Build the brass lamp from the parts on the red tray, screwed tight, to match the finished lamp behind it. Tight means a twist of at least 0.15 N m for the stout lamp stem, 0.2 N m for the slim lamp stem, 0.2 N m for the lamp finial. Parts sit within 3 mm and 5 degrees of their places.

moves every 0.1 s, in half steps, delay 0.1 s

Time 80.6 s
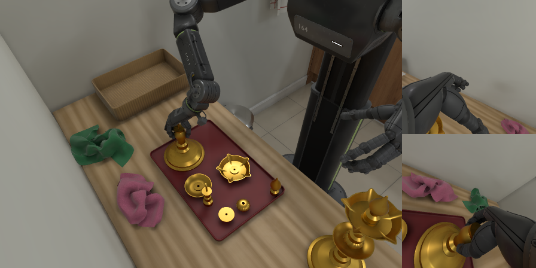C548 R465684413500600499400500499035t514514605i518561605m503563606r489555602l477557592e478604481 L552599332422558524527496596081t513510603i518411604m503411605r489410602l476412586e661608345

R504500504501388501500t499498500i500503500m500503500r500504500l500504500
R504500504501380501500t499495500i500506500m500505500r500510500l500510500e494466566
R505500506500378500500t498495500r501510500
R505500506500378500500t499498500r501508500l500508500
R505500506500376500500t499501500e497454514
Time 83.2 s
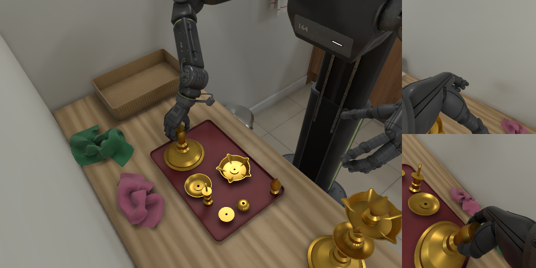C548 R466684414501600501416501446032t513516604i518561605m503562605r490556603l477557592e479609494 L553599332422558524527496596081t513510603i518411604m503411605r489410602l476412586e661608345

R499498499498614504500e502498397
R500498500500582503500e500482418
R500498500500546503500
hold
hold
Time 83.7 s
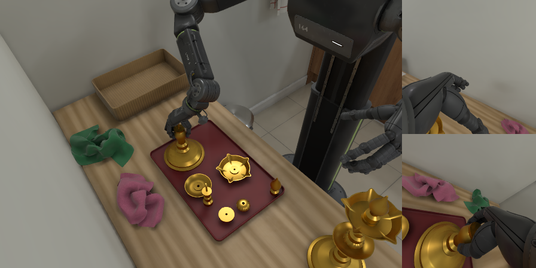C548 R465684414501600499400501506032t513516604i518561605m503562605r490556603l477557592e479607481 L552599332422558524527496596081t513510603i518411604m503411605r489410602l476412586e661608345

hold
hold
Rt500508499i500496500m500497500
R500498500500492503500t500501500i500500501m500499500e497484494
R501498501500460503500t500499500i500501500m500501500r500501500l500501500e493470510
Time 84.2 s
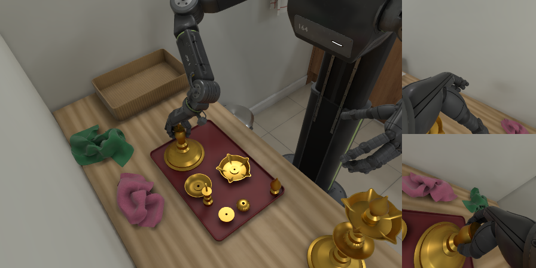C548 R465684414500600499400500505034t512515605i518561606m503562606r490556603l477557592e478607480 L552599332422558524527496596081t513510603i518411604m503411605r489410602l476412586e661608345

R501500501501424501500t500499500i500502500m500502500r500502500l500502500
R503500503501396501500t500499500m500503500r500503500l500503500
R504500504501384501500t499498500i500503500m500503500r500504500l500504500
R504500504501378501500t499496500i500505500m500505500r500509500l500509500
R505500506500378500500r500510500l500509500
